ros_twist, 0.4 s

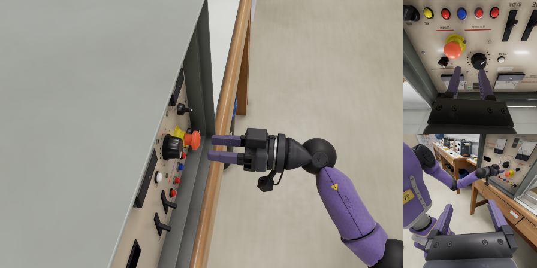R 359 -66 1134, -27 95 -12, 94 29 19, 68. L 454 412 1066, 70 71 0, -70 70 15, 33. Camera 101 650 1563, 59 -35 -73, -57 -82 -7

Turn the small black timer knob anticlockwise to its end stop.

right_twist: {linear: {x: 0.000, y: 0.000, z: 0.000}, angular: {x: 0.00, y: 0.00, z: 0.00}}
right_gripper: {position: 0.068}
left_twist: {linear: {x: 0.053, y: -0.051, z: -0.059}, angular: {x: 1.49, y: 1.49, z: 0.02}}
left_gripper: {position: 0.023}
